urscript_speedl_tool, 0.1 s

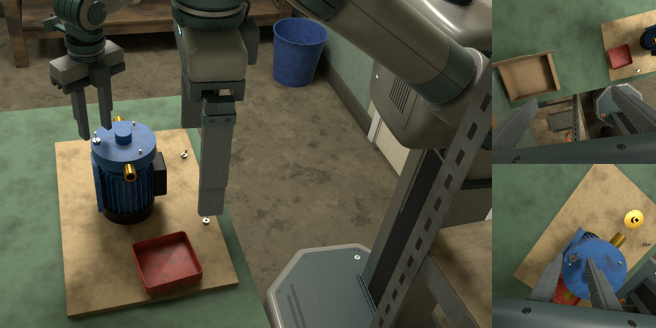R -234 692 852, 0 100 0, 68 0 73, 40. L -12 387 440, 0 100 0, -20 0 98, 128. Camera 1761, 6 66 74, 100 -9 0

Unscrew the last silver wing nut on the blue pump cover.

speedl(in_tool([0.001, -0.007, 0.066, 0.00, 0.00, 0.00]), a=5) # right
rq_move(175) # right
speedl(in_tool([0.000, 0.000, 0.000, 0.00, 0.00, 0.00]), a=5) # left
rq_move(0) # left
